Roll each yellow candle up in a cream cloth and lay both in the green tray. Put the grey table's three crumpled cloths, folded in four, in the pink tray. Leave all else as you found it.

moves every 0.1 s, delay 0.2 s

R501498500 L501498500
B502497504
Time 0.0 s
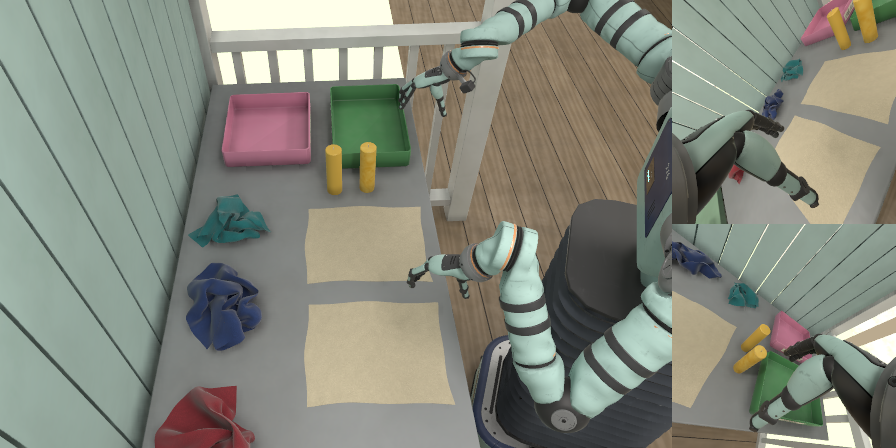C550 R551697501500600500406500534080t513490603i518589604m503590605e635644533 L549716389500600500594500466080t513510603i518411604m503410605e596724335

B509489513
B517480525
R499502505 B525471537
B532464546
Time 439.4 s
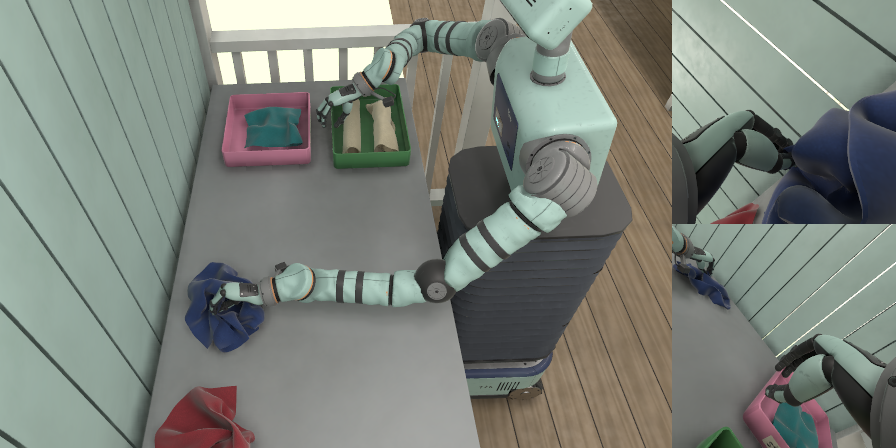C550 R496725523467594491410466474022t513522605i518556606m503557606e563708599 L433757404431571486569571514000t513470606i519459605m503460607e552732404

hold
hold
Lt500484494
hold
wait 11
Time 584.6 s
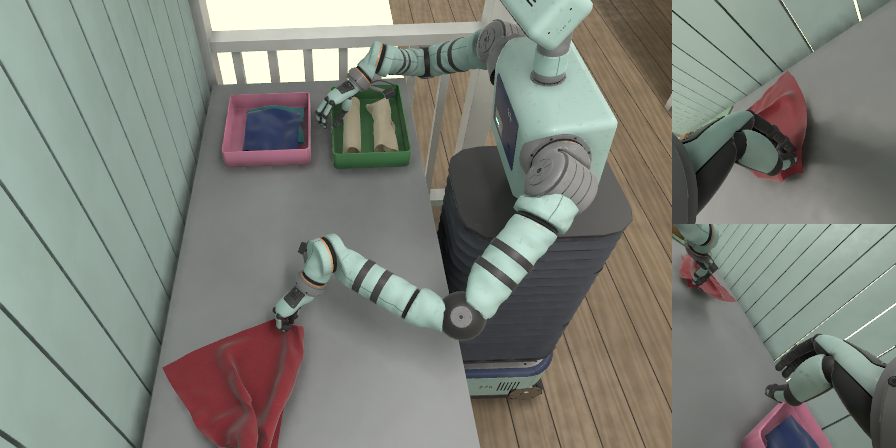C550 R496722518468593481421463452021t513522605i518556605m503556605e566725591 L473759397495600499577504564000t513466603i517455605m504456604e560722376

L505471511499506505500
L506468514499507506500
L506467516499507506500
L507466517499507506500
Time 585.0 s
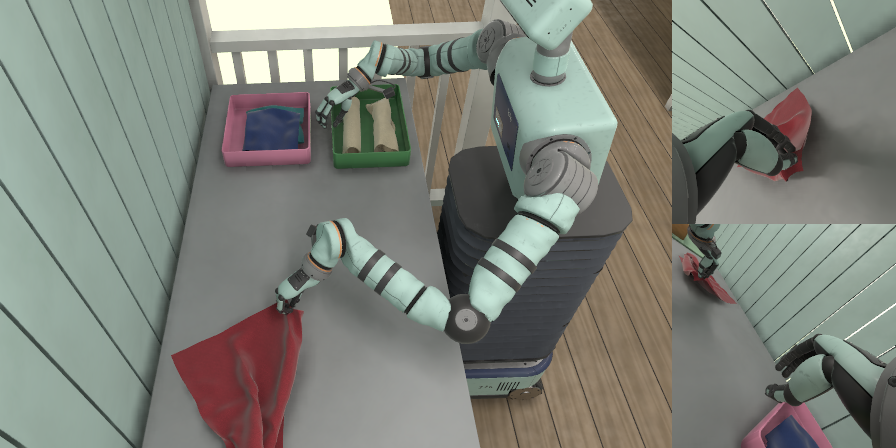C550 R496722518468593481421463452021t513522605i518556605m503556605e566725591 L475746402487599499581511557000t513466603i517455605m504456604e561720374

L508466518499507506500
L508466519499508506500e495491499
L507467520499508505500e493490500
L507468520498507505500e491492503
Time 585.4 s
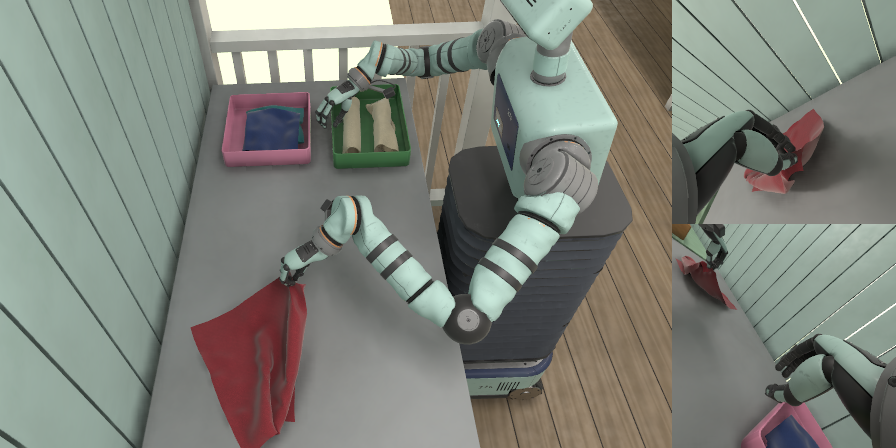C550 R496722518468593481421463452021t513522605i518556605m503556605e566725591 L477732410478597499586520547000t513466603i517455605m504456604e560717373

L508468520498507505500
L508468521497508504500
L508469522497508504500
L509468523498507505500
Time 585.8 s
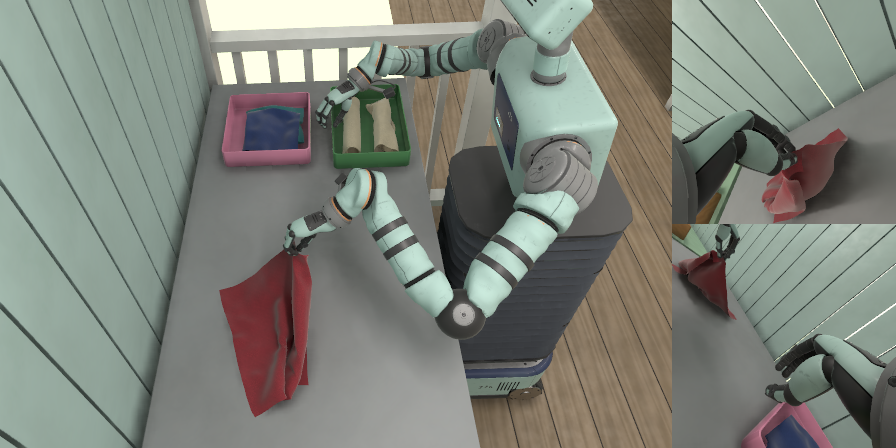C550 R496722518468593481421463452021t513522605i518556605m503556605e566725591 L480718419471596498589528536000t513466603i517455605m504456604e555713374

L509468524498507505500
L510468525497508504500
L510468525497508504500
L510469525497507505500
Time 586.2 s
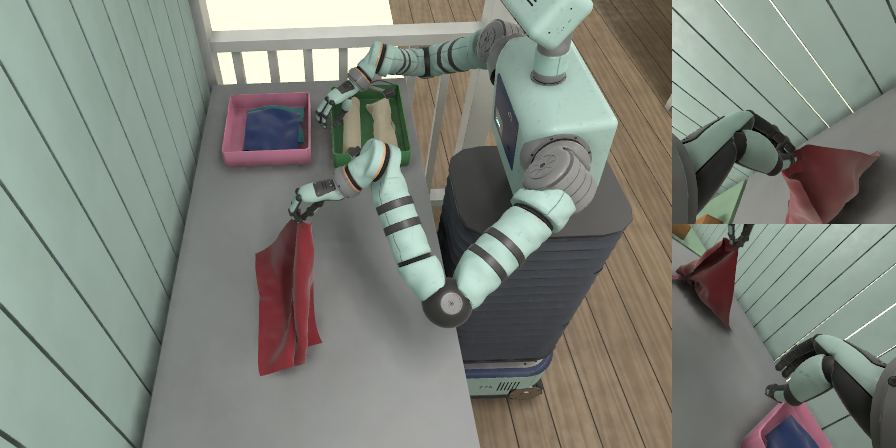C550 R496722518468593481421463452021t513522605i518556605m503556605e566725591 L483704430464593498590536524000t513466603i517455605m504456604e549709379

L510470525498507505500
L508475521498506504500
L506482516498504502500
L504490508500502501500
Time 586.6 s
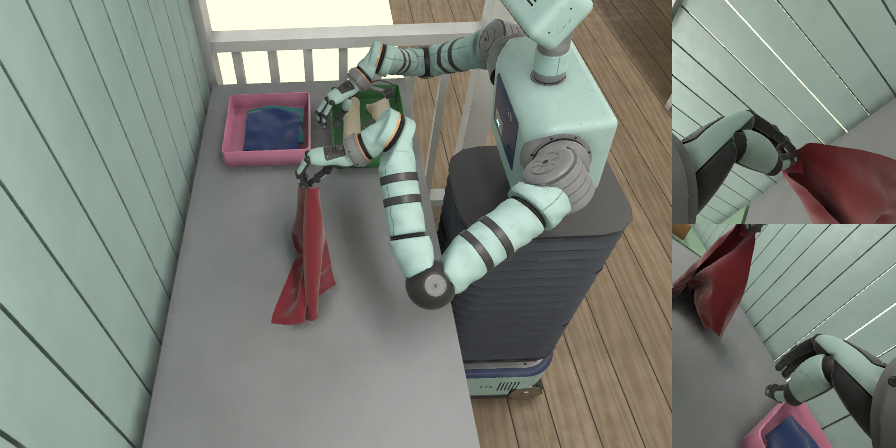C550 R496722518468593481421463452021t513522605i518556605m503556605e566725591 L487692441457590498589543513000t513466603i517455605m504456604e542704385

hold
hold
L502498499
hold
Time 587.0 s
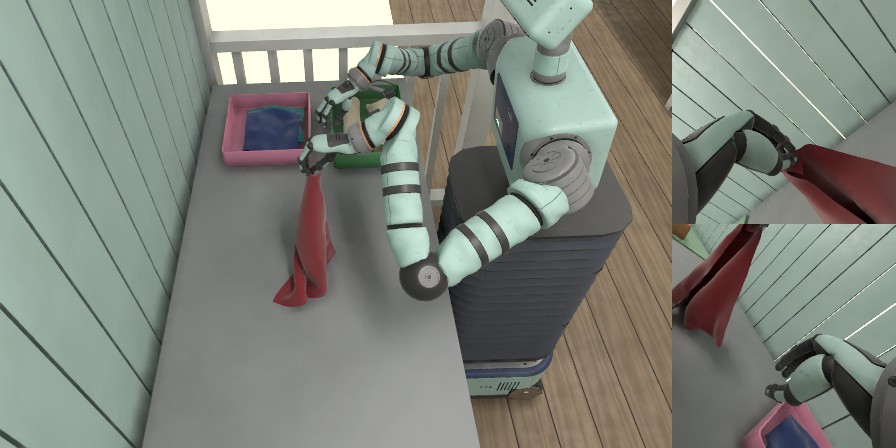C550 R496722518468593481421463452021t513522605i518556605m503556605e566725591 L487690443456590499589544511000t513466603i517455605m504456604e541703386

L501498500
hold
hold
hold
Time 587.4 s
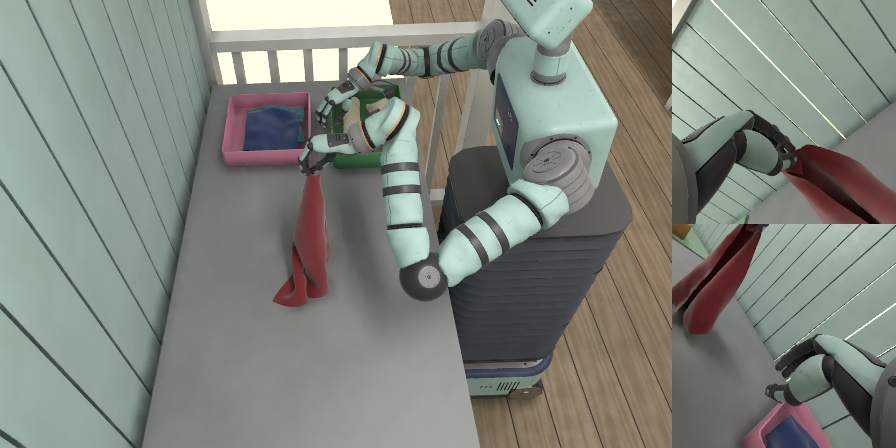C550 R496722518468593481421463452021t513522605i518556605m503556605e566725591 L487689443456590499589544511000t513466603i517455605m504456604e541703386

hold
hold
L501499499
hold
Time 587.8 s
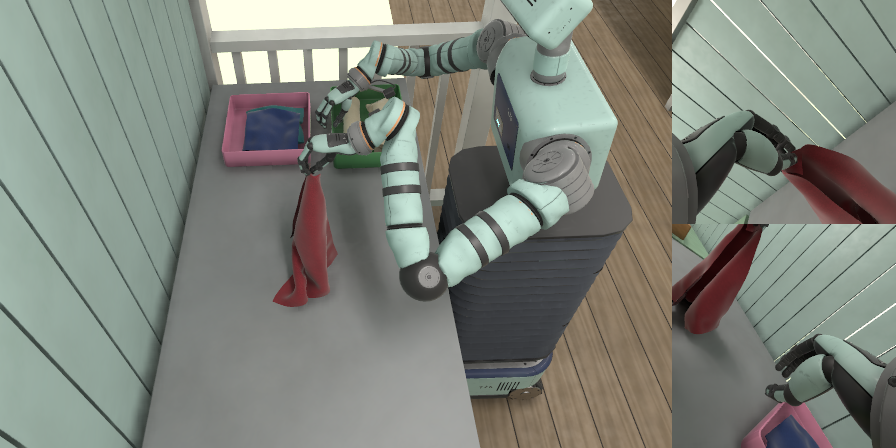C550 R496722518468593481421463452021t513522605i518556605m503556605e566725591 L487689443456590499589544511000t513466603i517455605m504456604e541703386

hold
hold
hold
hold
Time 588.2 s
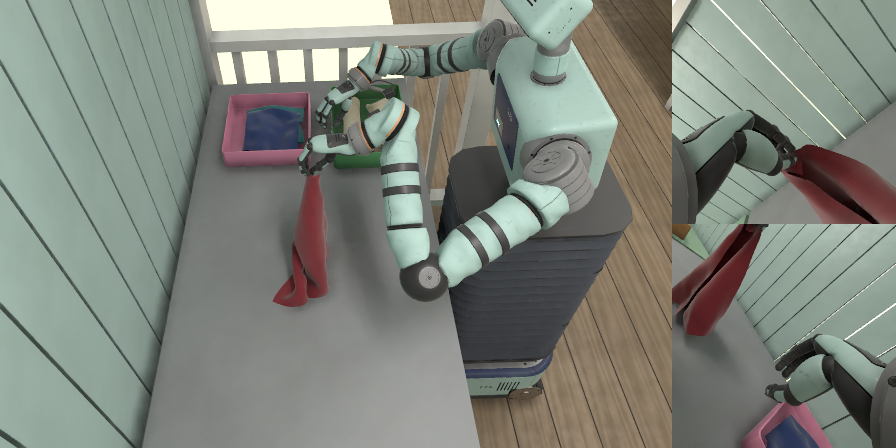C550 R496722518468593481421463452021t513522605i518556605m503556605e566725591 L487690443456590499589544511000t513466603i517455605m504456604e541703386

hold
hold
hold
hold
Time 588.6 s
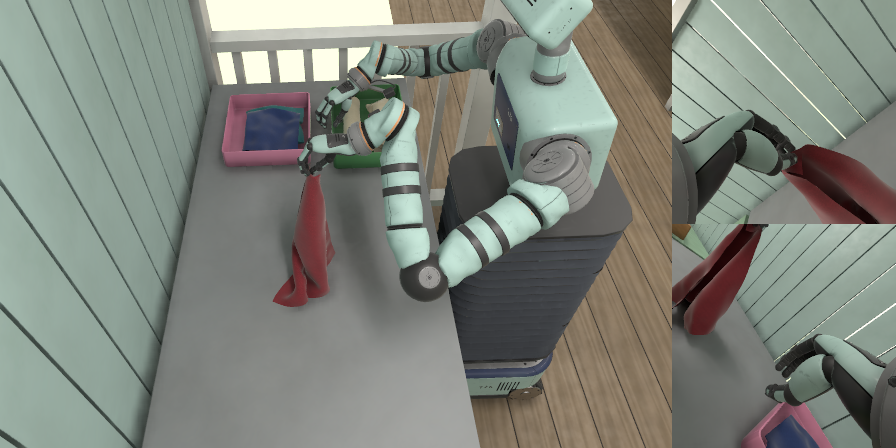C550 R496722518468593481421463452021t513522605i518556605m503556605e566725591 L487690443456590499589544511000t513466603i517455605m504456604e541703386

hold
hold
hold
hold
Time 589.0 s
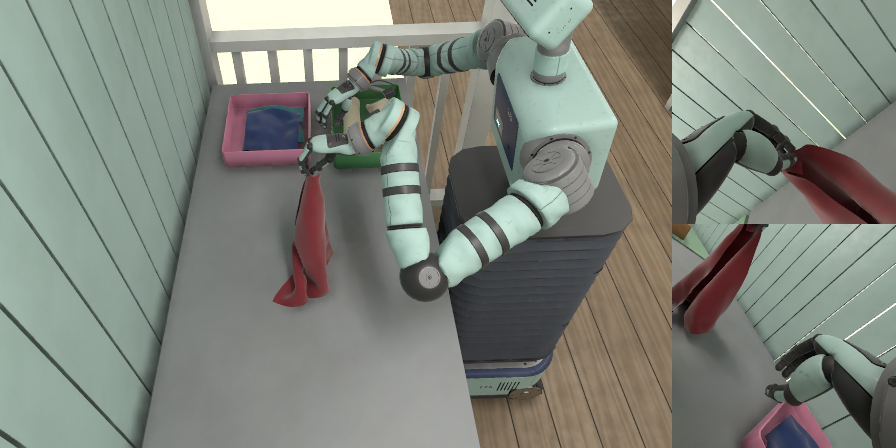C550 R496722518468593481421463452021t513522605i518556605m503556605e566725591 L487690443456590499589544511000t513466603i517455605m504456604e541703386

hold
hold
hold
hold
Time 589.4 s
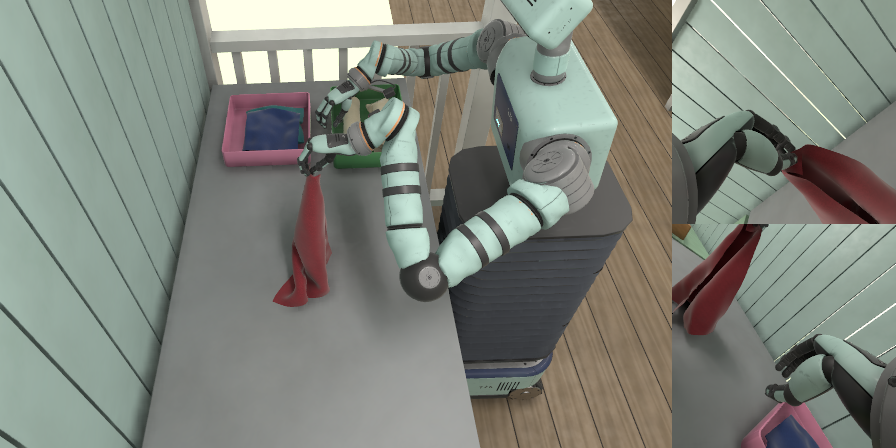C550 R496722518468593481421463452021t513522605i518556605m503556605e566725591 L487690443456590499589544511000t513466603i517455605m504456604e541703386

hold
hold
hold
hold
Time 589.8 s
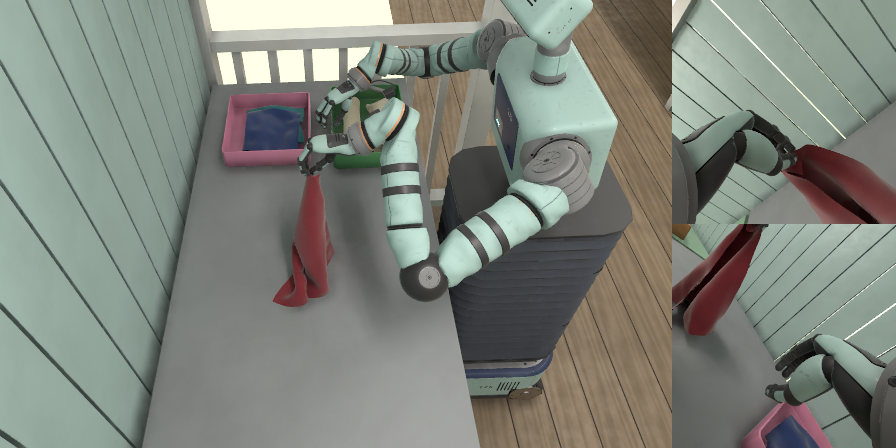C550 R496722518468593481421463452021t513522605i518556605m503556605e566725591 L487690443456590499589544511000t513466603i517455605m504456604e541703386

hold
hold
hold
hold
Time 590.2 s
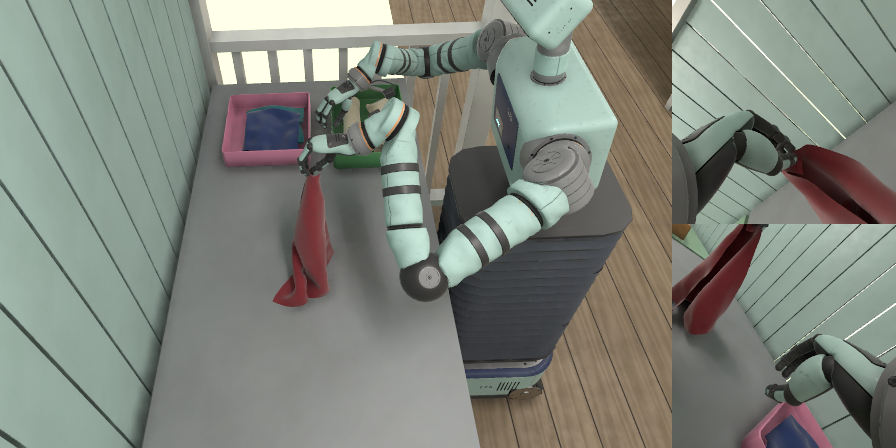C550 R496722518468593481421463452021t513522605i518556605m503556605e566725591 L487690443456590499589544511000t513466603i517455605m504456604e541703386

hold
hold
hold
R501499499498501499500 L502490501499502500500
R501499498495502498500 L502481502499505500500
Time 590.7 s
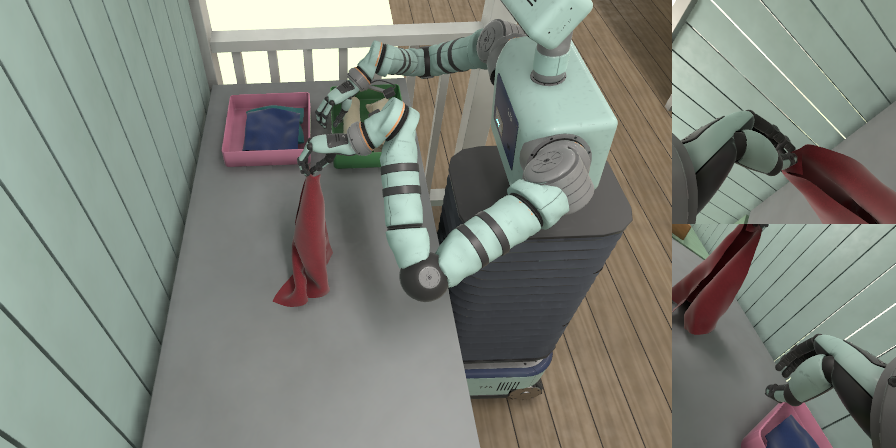C550 R496722518468593481421463452021t513522605i518556605m503556605e566725591 L487690443456590499589544511000t513466603i517455605m504456604e541703386

R502498498492504496500 L503474504499507500500
R502499497489505495500 L503468505498509501500
R501500497488505495500 L503467505498510501500
R501499497489505495500 L504470505499510500500
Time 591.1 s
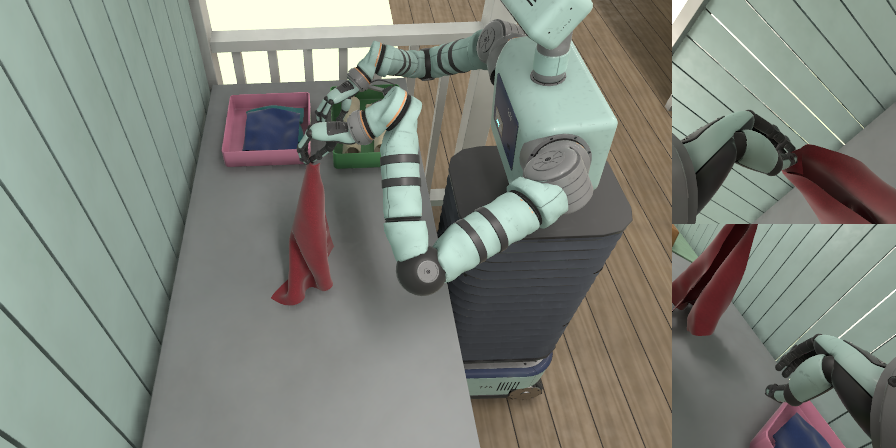C550 R496722517472592473417462459021t513522605i518556605m503556605e567726590 L487681444456590501590544503000t513466603i517455605m504456604e539698387

R501499497489505495500e504511492 L504473505499511500500
R501500496489505495500 L503476504499513500500
R501500496489505495500 L503478504500515500500
R501499497489505495500 L504479504500515500500
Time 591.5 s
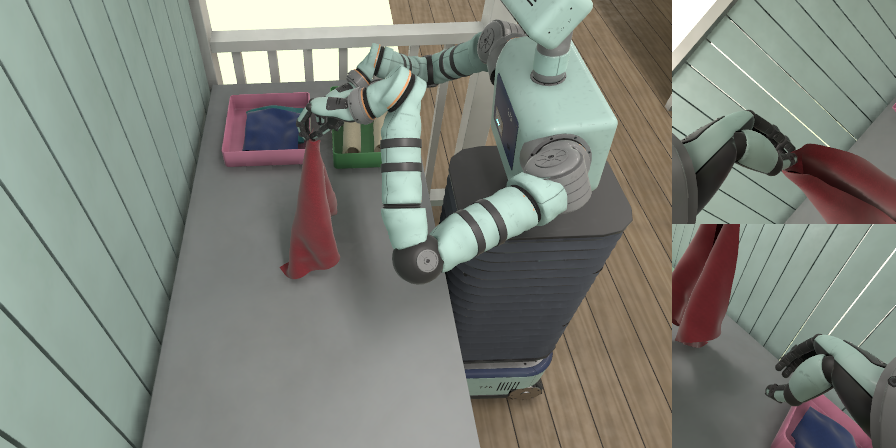C550 R496722515477587457410464474021t513522605i518556605m503556605e570731587 L488667447457590507589544484000t513466603i517455605m504456604e537689387

R502499497488505495500 L504480504500515500500
R502500497488505495500 L504481504500516500500
R501500497489506495500 L504484504500516500500
R501500496489506494500 L503486504500515500500
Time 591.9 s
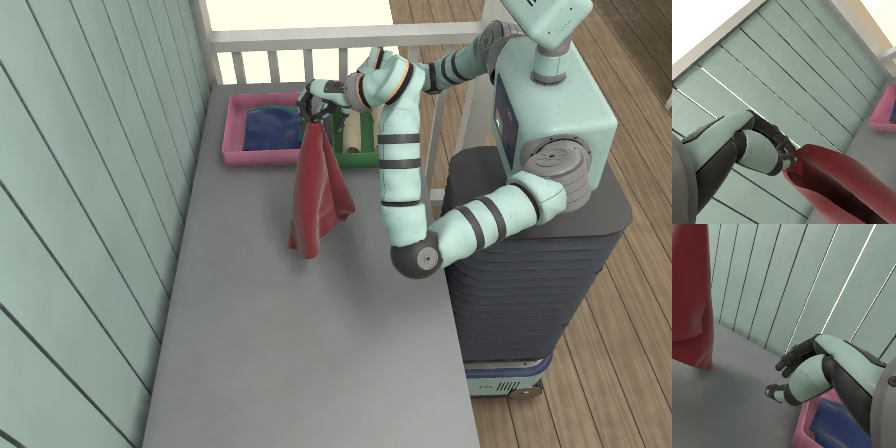C550 R496722514480581445407467486021t513522605i518556605m503556605e572734585 L489660449460590516584543466000t513466603i517455605m504456604e536687388

R502500496489505495500 L503488503500515499500e496502509
R502500496489505495500 L503490503500516499500
R502500497489505495500 L502493503500516500500
R501500497488505495500 L502494502500515500500
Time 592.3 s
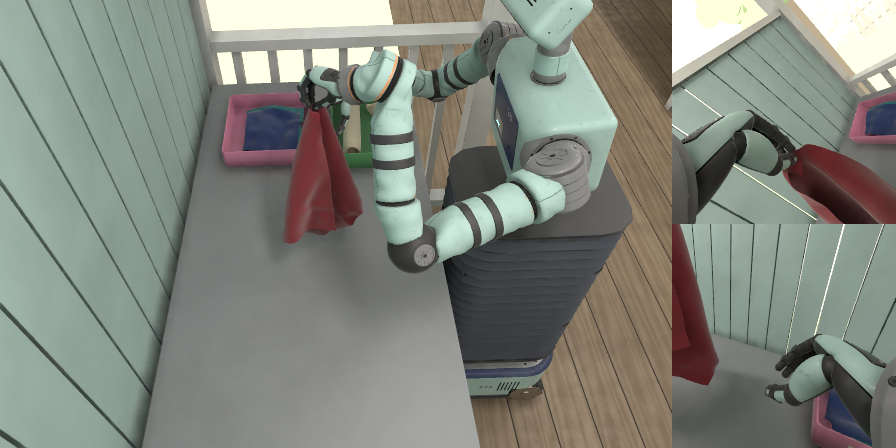C550 R497723512481572434403474499021t513522605i518556605m503556605e574738581 L491655451466591525573542446000t513466603i517455605m504456604e535686391

R501499496488505495500 L502495502500515500500
R502500496489505495500 L502495502500516500500
R502500496489505495500 L502496502500516500500
R502500497489505495500 L502496502500515500500
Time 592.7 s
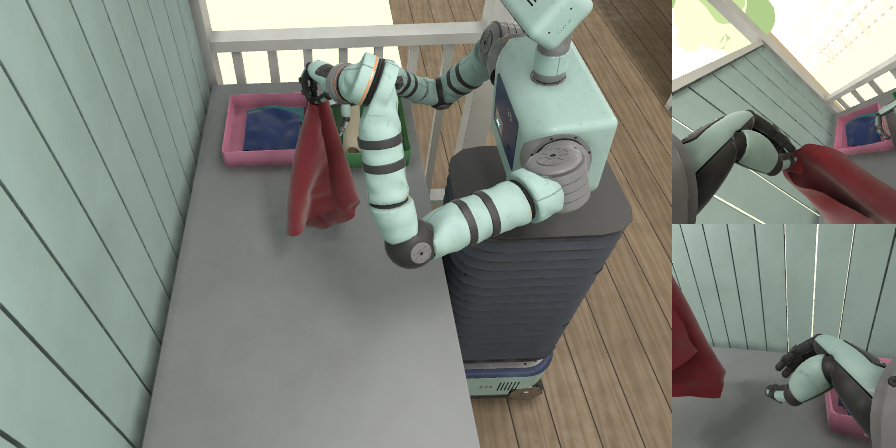C550 R497723510481560422402485512021t513522605i518556605m503556605e578744576 L491652453474591533556542428000t513466603i517455605m504456604e534686394

R502500497489505495500 L502497502500515500500e496498510
R502500496489505495500 L502497502499515500500
R502500497491504496500e505509486 L501498501499512500500
R501500498494503497500 L501498500500508500500
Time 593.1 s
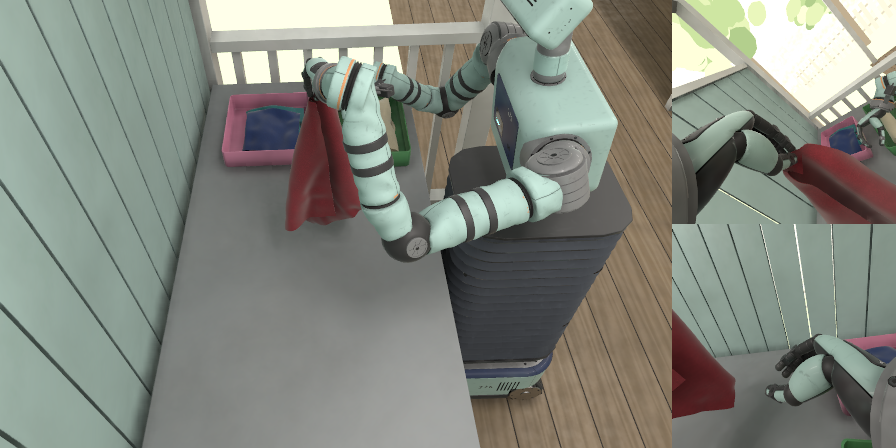C550 R497723508479547414402496521021t513522605i518556605m503556605e582747571 L492652454483591537537541417000t513466603i517455605m504456604e532685397

R501499499497502498500 L501498500500505500500
hold
L502499500
hold
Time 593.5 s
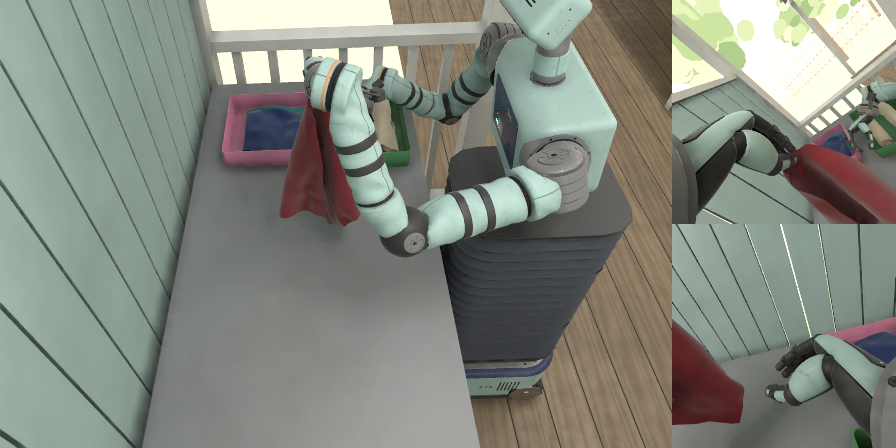C550 R497723508478543412403500524021t513522605i518556605m503556605e583749568 L492651454486591538530541414000t513466603i517455604m504456604e532684398

hold
hold
hold
hold
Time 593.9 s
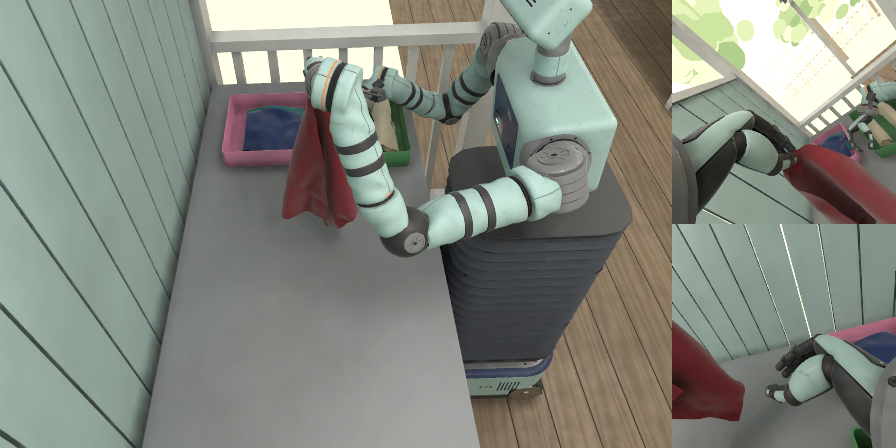C550 R497723508478543412403500524021t513522605i518556605m503556605e583749568 L492652454486591538530541414000t513466603i517455604m504456604e532684398

hold
hold
hold
R501498499
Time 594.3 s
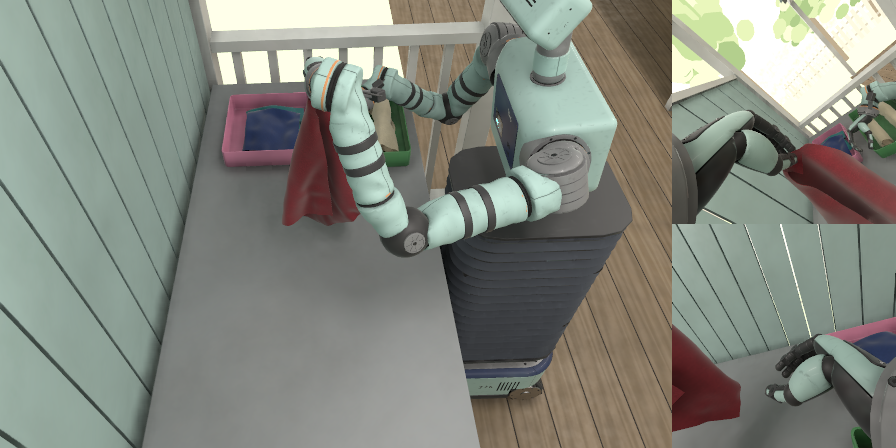C550 R497723508478543412403500524021t513522605i518556605m503556605e583749568 L492652454486591538530541414000t513466603i517455604m504456604e532684398

hold
hold
hold
hold
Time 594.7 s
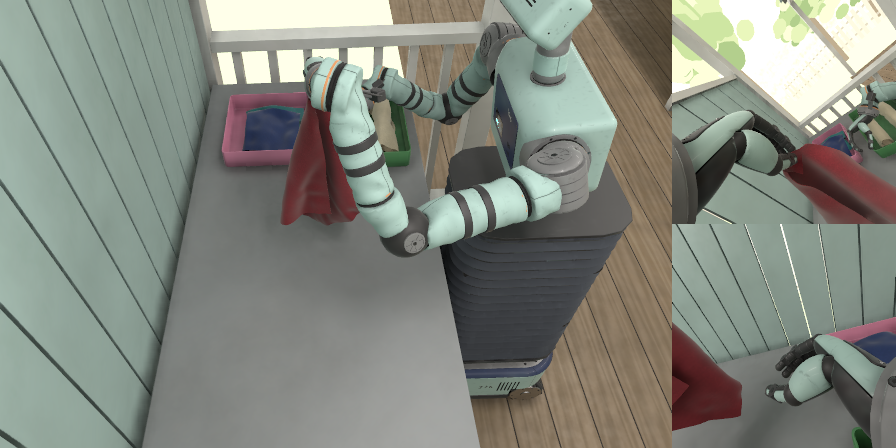C550 R497723507478543412403500524021t513522605i518556605m503556605e583749568 L492652454486591538530541414000t513466603i517455604m504456604e532684398

hold
hold
hold
hold
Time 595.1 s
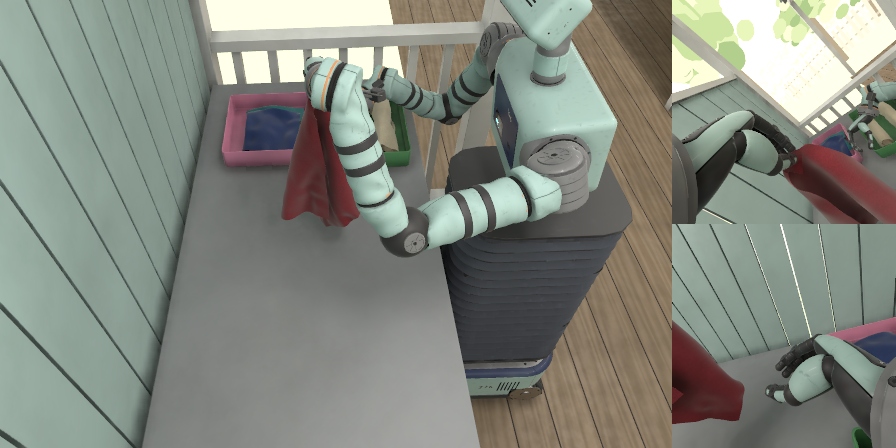C550 R497723507478543412403500524021t513522605i518556605m503556605e583749568 L492652454486591538530541414000t513466603i517455604m504456604e532684398

hold
hold
hold
hold
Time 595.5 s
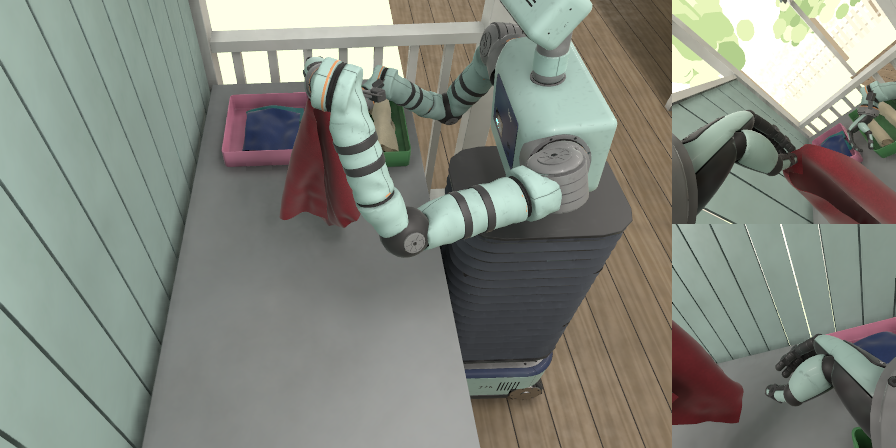C550 R497723507478543412403500524021t513522605i518556605m503556605e583749568 L492652454486591538530541414000t513466603i517455604m504456604e532684398

hold
hold
hold
hold
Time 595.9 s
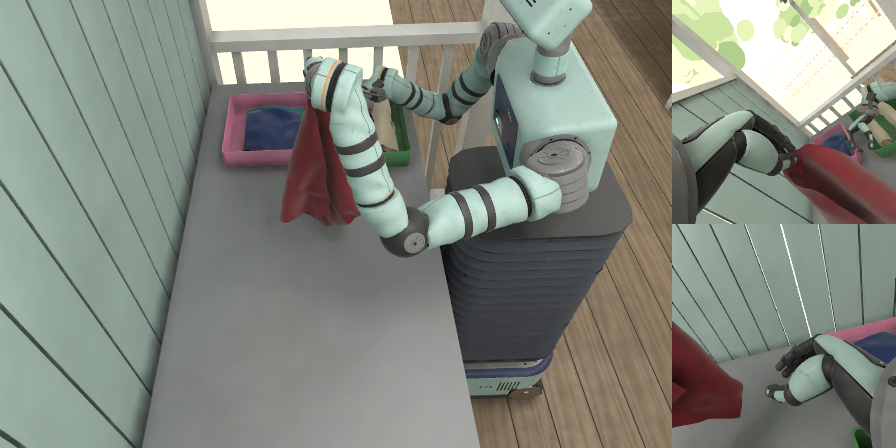C550 R497723507478543412403500524021t513522605i518556605m503556605e583749568 L492652454486591538530541414000t513466603i517455604m504456604e532684398

hold
hold
hold
hold
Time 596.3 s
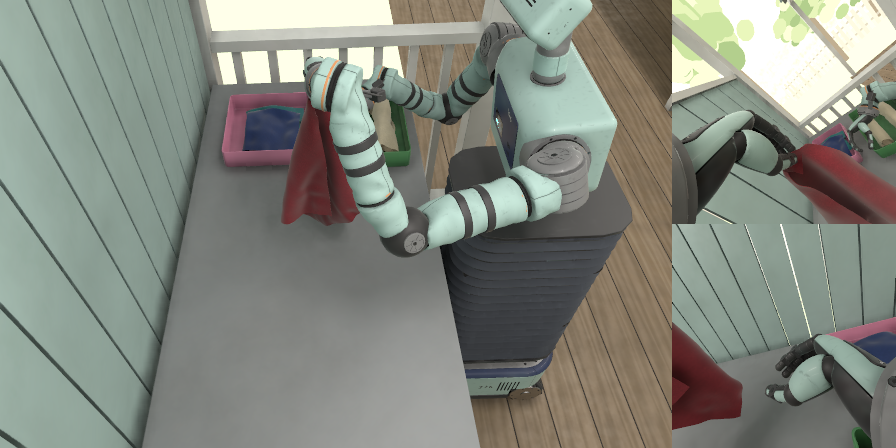C550 R497723507478543412403500524021t513522605i518556605m503556605e583749568 L492652454486591538530541414000t513466603i517455604m504456604e532684398

hold
hold
hold
hold
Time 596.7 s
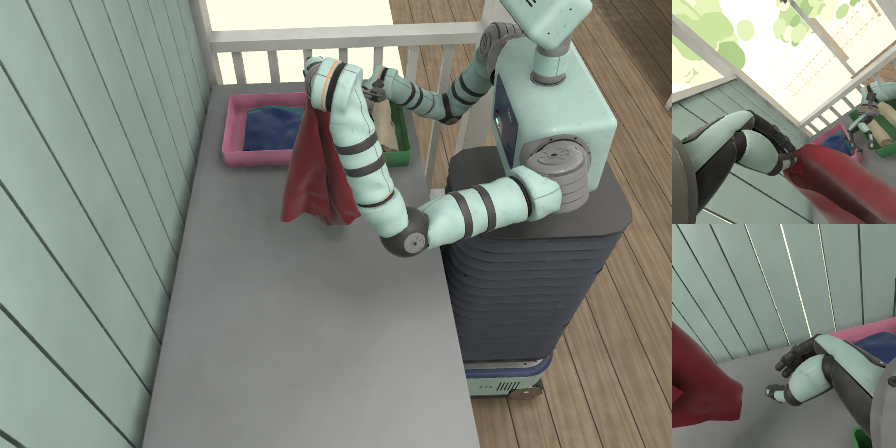C550 R497723507478543412403500524021t513522605i518556605m503556605e583749568 L492652454486591538530541414000t513466603i517455604m504456604e532684398

hold
hold
hold
hold
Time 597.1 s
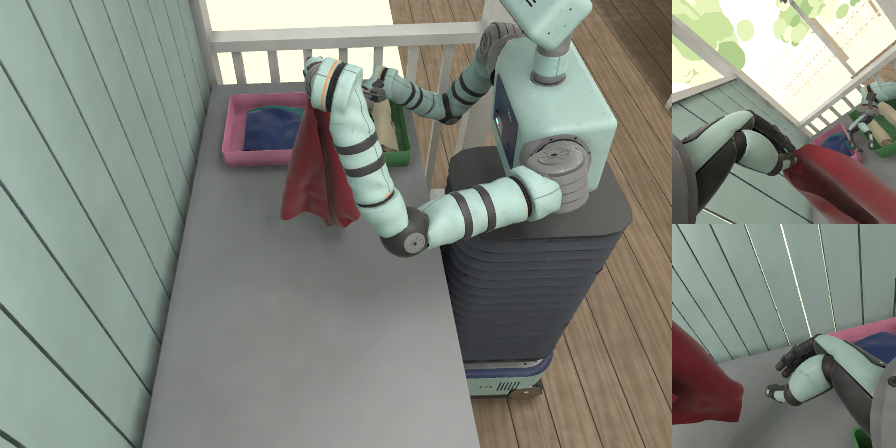C550 R497723507478543412403500524021t513522605i518556605m503556605e583749568 L492652454486591538530541414000t513466603i517455604m504456604e532684398

hold
hold
hold
hold
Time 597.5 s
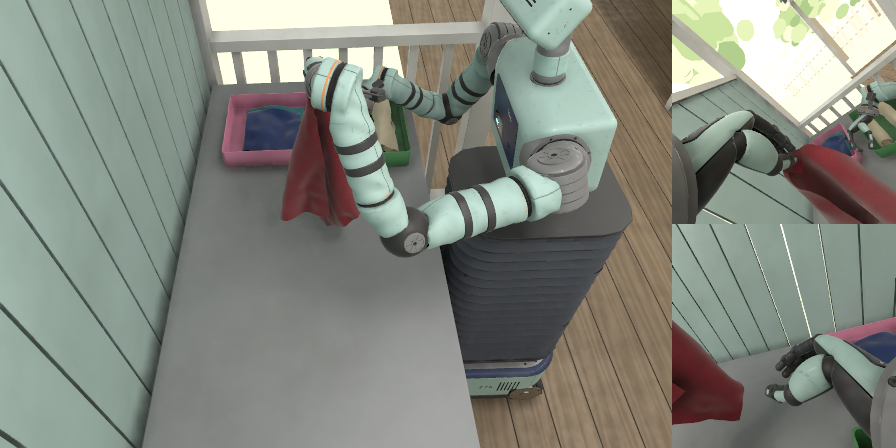C550 R497723507478543412403500524021t513522605i518556605m503556605e583749568 L492652454486591538530541414000t513466603i517455604m504456604e532684398

hold
hold
hold
hold
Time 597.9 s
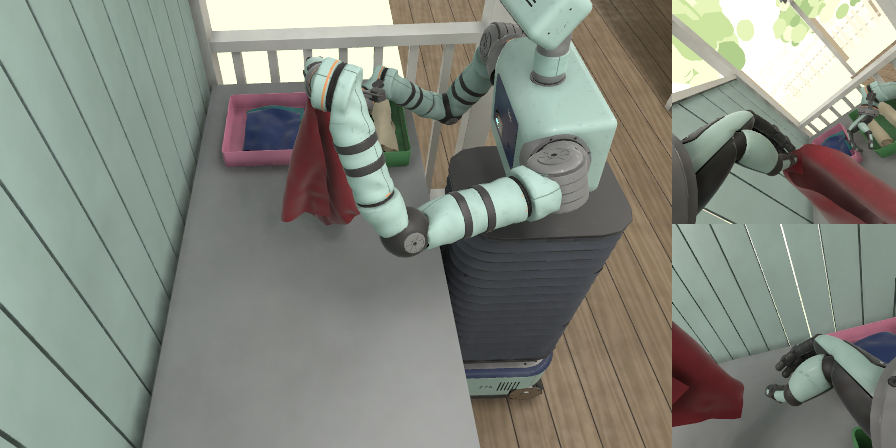C550 R497723507478543412403500524021t513522605i518556605m503556605e583749568 L492652454486591538530541414000t513466603i517455604m504456604e532684398

hold
hold
hold
hold
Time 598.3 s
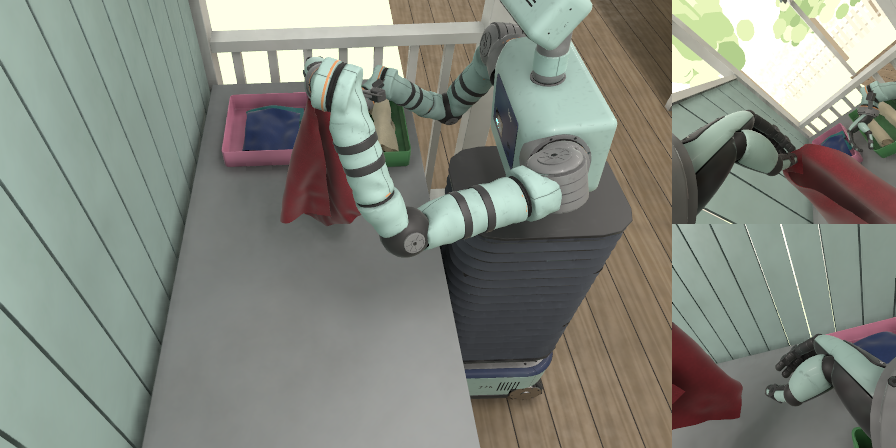C550 R497723507478543412403500524021t513522605i518556605m503556605e583749568 L492652454486591538530541414000t513466603i517455604m504456604e532684398

hold
hold
hold
hold
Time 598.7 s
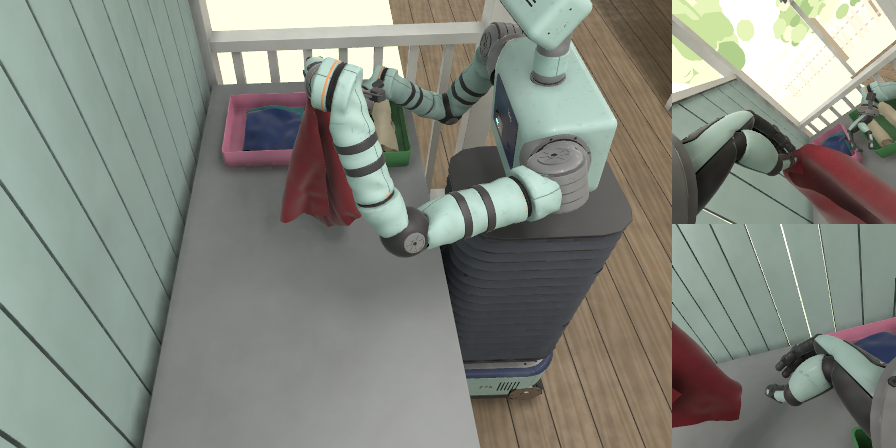C550 R497723507478543412403500524021t513522605i518556605m503556605e583749568 L492652454486591538530541414000t513466603i517455604m504456604e532684398

hold
hold
hold
hold
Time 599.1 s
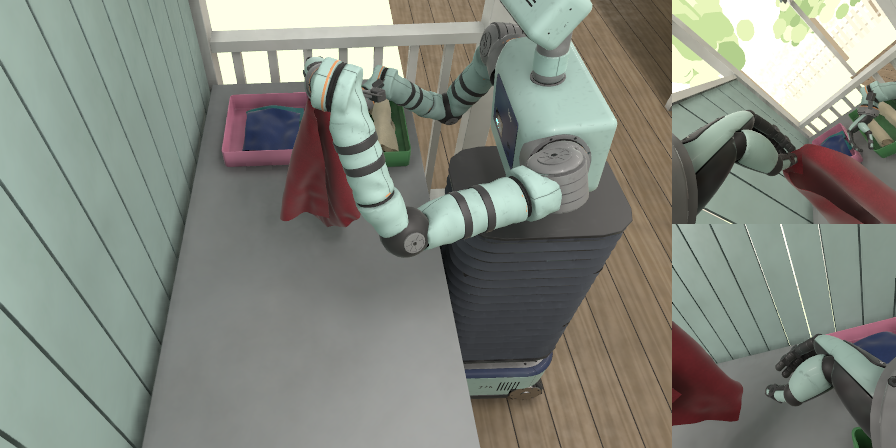C550 R497723507478543412403500524021t513522605i518556605m503556605e583749568 L492652454486591538530541414000t513466603i517455604m504456604e532684398

hold
hold
hold
hold
hold
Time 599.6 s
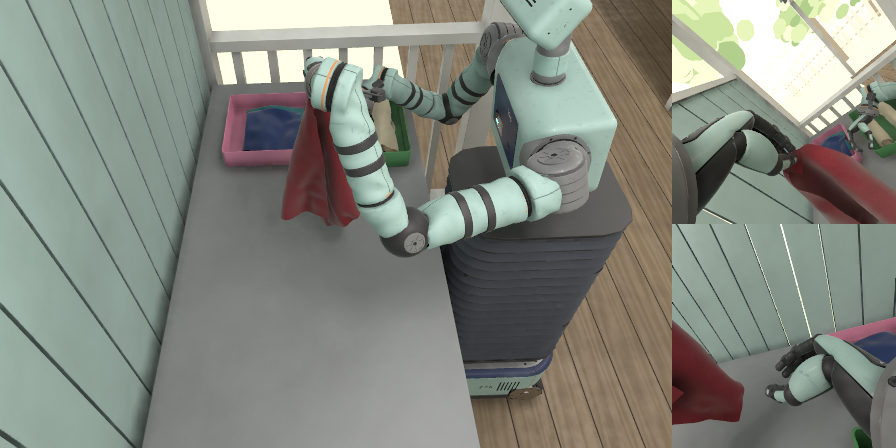C550 R497723507478543412403500524021t513522605i518556605m503556605e583749568 L492652454486591538530541414000t513466603i517455604m504456604e532684398

hold
hold
hold
hold
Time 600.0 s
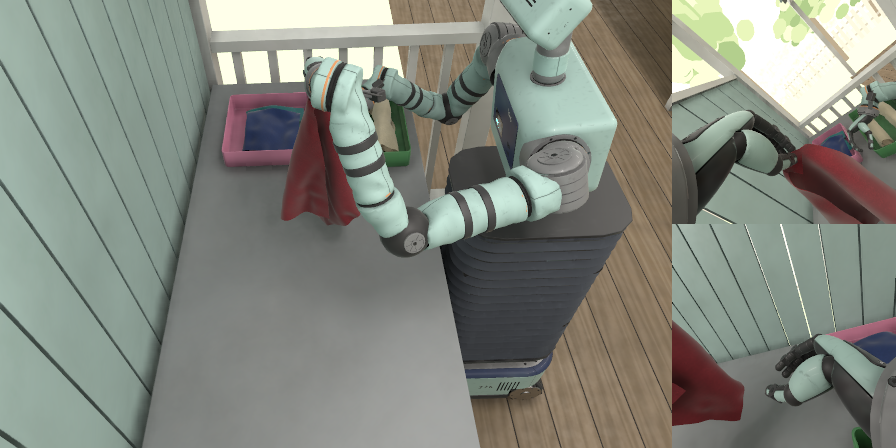C550 R497723507478543412403500524021t513522605i518556605m503556605e583749568 L492652454486591538530541414000t513466603i517455604m504456604e532684398

hold
hold
hold
hold
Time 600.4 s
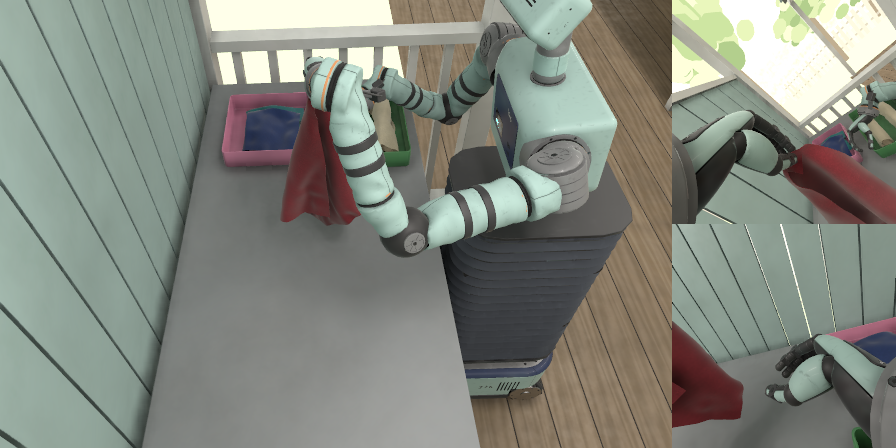C550 R497723507478543412403500524021t513522605i518556605m503556605e583749568 L492652454486591538530541414000t513466603i517455604m504456604e532684398

hold
hold
hold
hold
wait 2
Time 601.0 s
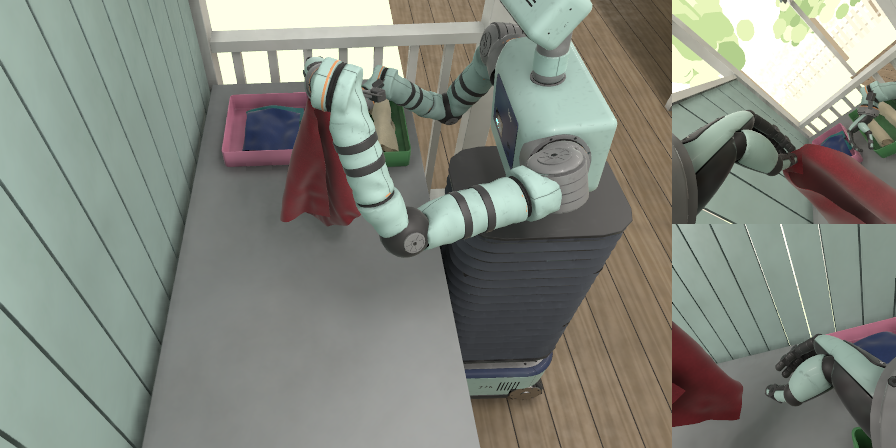C550 R497723507478543412403500524021t513522605i518556605m503556605e583749568 L492652454486591538530541414000t513466603i517455604m504456604e532684398

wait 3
R501498499500499500500t500501500i500499500m500499500
R498497496500496500500
R493495493500493500500
R489493488500490500500
R487492484500487500500
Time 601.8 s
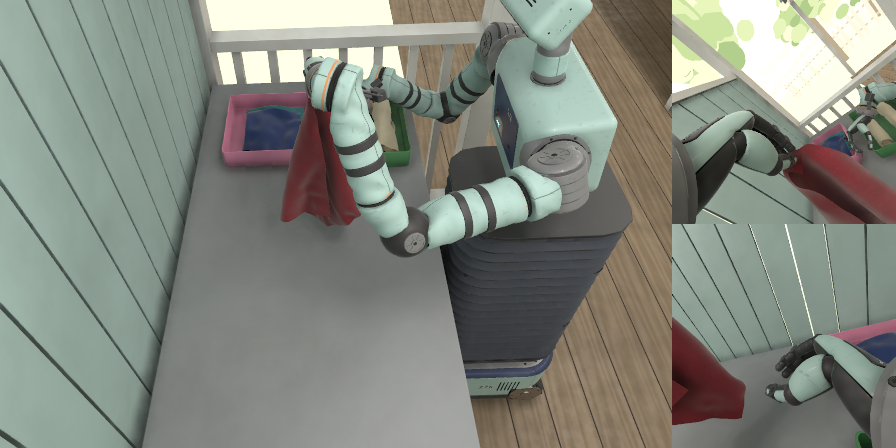C550 R496722505484543411402500518020t513523605i518556605m503556605e579748569 L492652454486591538530541414000t513466603i517455604m504456604e532684398

R487491483500485500500
R488491483501485501500
R489492483501486501500
R490492482500486500500
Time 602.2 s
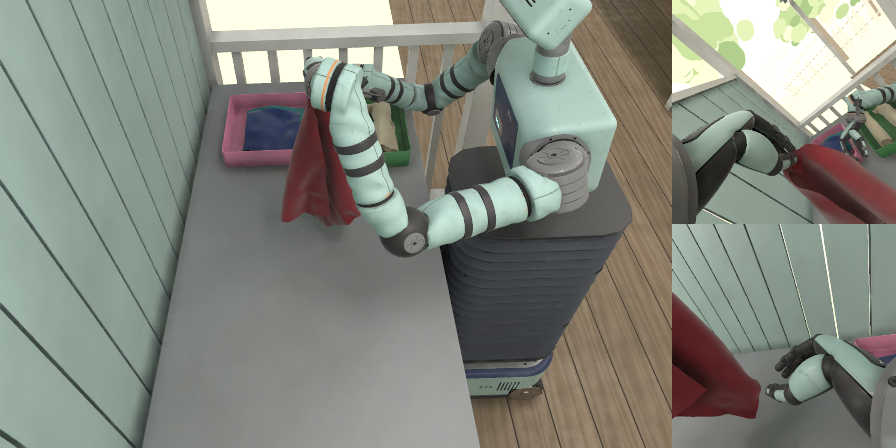C550 R490719498503543410400500497019t513523605i518556605m503555605e566741571 L492652454486591538530541414000t513466603i517455604m504456604e532684398

R491493481500485500500
R492494481501485500500
R493494481501486500500
R494495480500486500500
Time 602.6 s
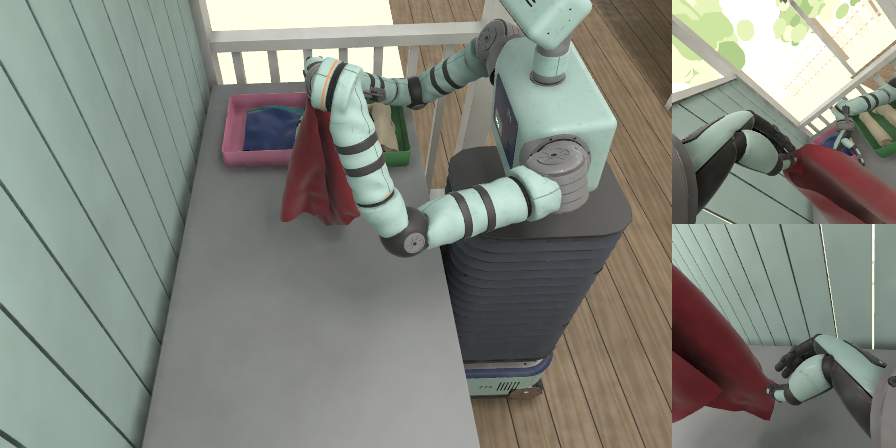C550 R486717489524544413404500474019t513523605i518556605m503555605e555734567 L492652454486591538530541414000t513466603i517455604m504456604e532684398

R496495480500485500500
R498495479500485500500
R499495479500486501500
R501496479500486501500
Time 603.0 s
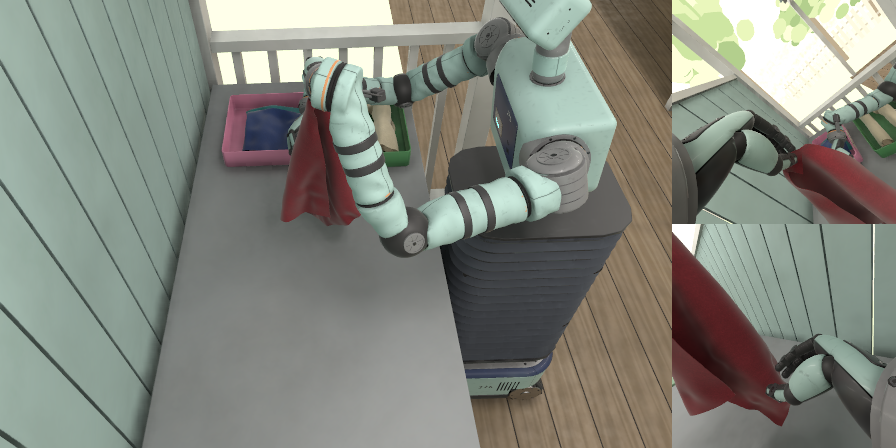C550 R485716481543544421412501452019t513523605i518556605m503555605e545727560 L492652454486591538530541414000t513466603i517455604m504456604e532684397

R502497483500489500500
R502497488500493500500
R502498494500496500500
hold
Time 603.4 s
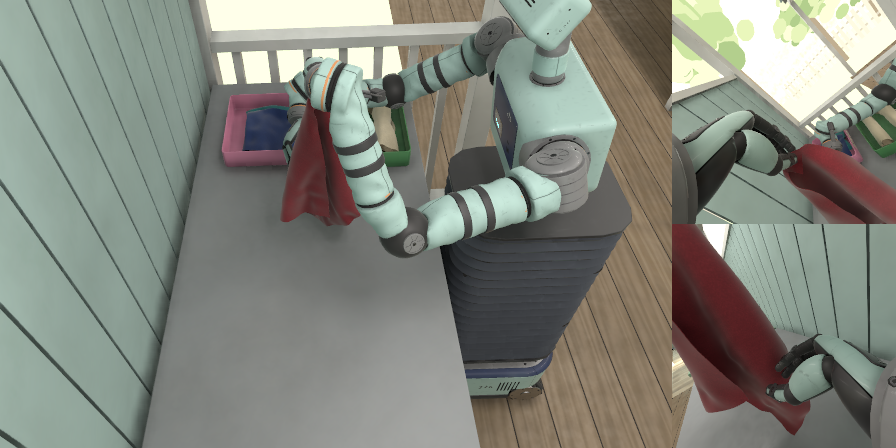C550 R485715473556544430422500438019t513523605i518556605m503555605e539722552 L492652454486591538530541414000t513466603i517455604m504456604e532684397

R501498501
hold
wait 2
R504498498500497500500
R508498496500493501500
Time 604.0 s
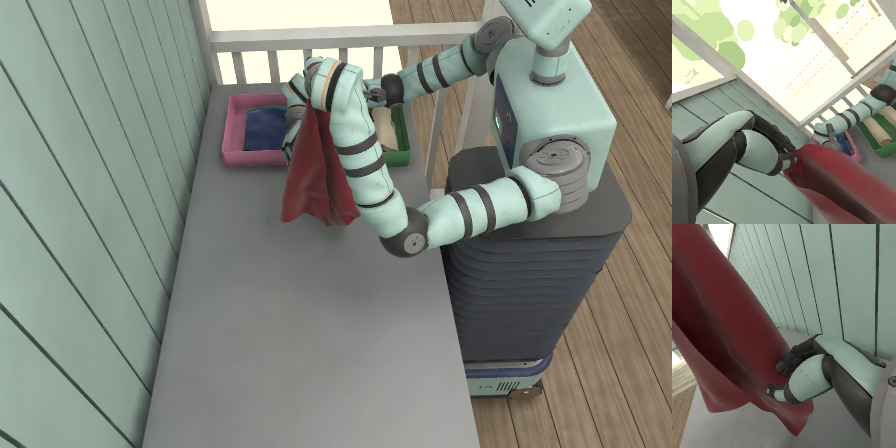C550 R485715473557544431423500437019t513523605i518556605m503555605e539721552 L492652454486591538530541414000t513466603i517455604m504456604e532684397

R511499494500489501500
R513499492500486500500
R514499492500485500500
R514500492500486500500
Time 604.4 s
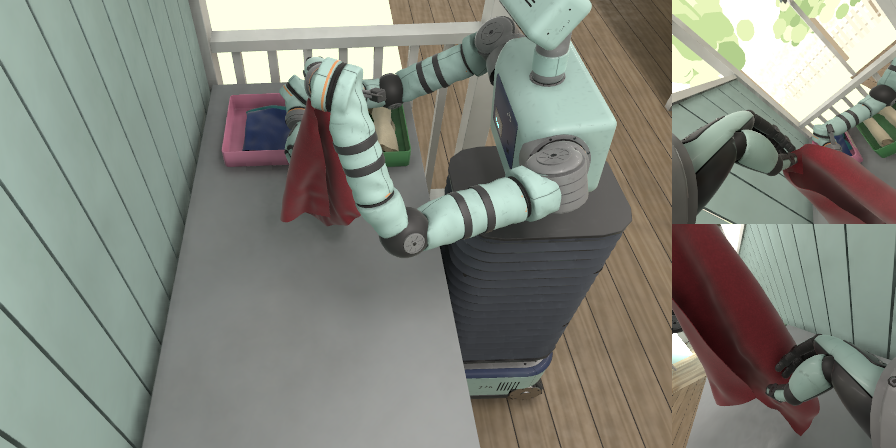C550 R488715471564544437429500429019t513523605i518556605m503555605e537720550 L492652454486591538530541414000t513466603i517455604m504456604e532684397

R513500493500490500500
R512500493
R511502494500499500500
R511503495
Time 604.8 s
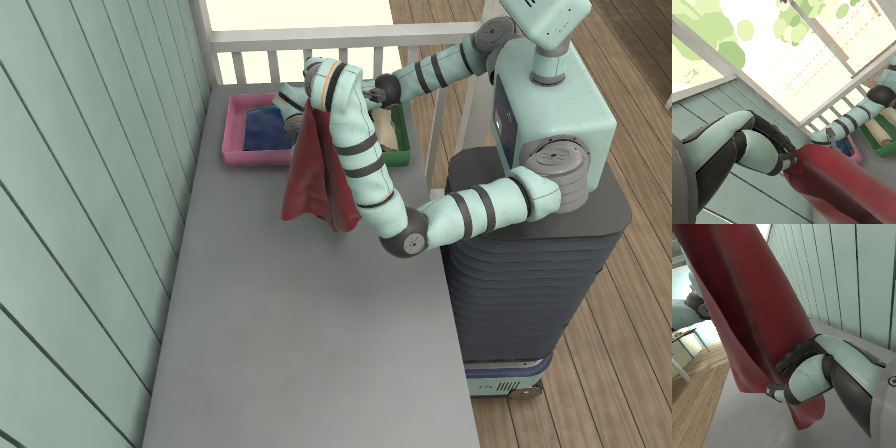C550 R494715468575544450445500417019t513523605i518556605m503555605e535717545 L492652454486591538530541414000t513466603i517455604m504456604e532684397

R510504495e505507495
R509505495e505507494
R508504496
R505503498
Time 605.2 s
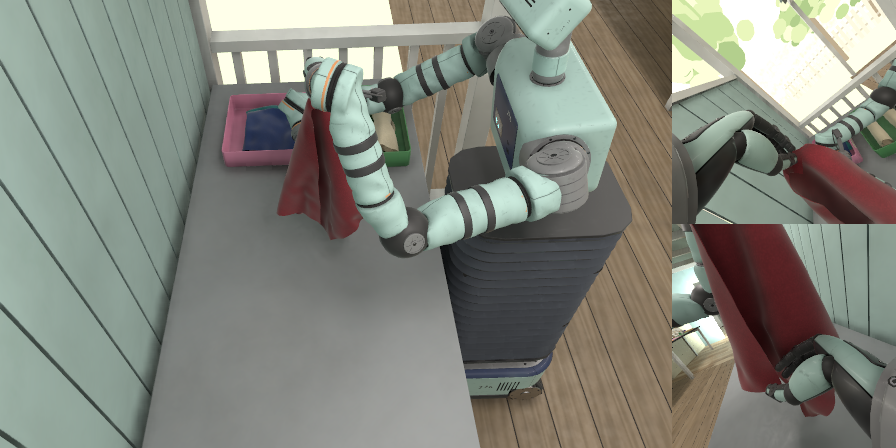C550 R499718465575544451446500416019t513523605i518556605m503555605e538721544 L492652454486591538530541414000t513466603i517455604m504456604e532684397

R503500499
R502499500
hold
hold
